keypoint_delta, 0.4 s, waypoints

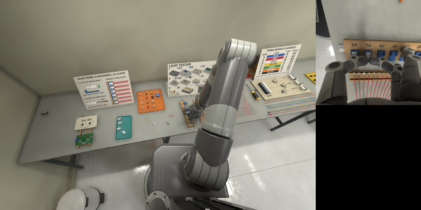R 280 953 467, -1 100 6, -19 -6 98, 0, tips 0 -13 157, 30 96 176, 0 10 160, -30 95 176. Base. Camera 988, 0 85 53, 100 0 0

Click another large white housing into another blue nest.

R502499500499500500499500500t500507497i500500500m500488493r500500500 B500500500
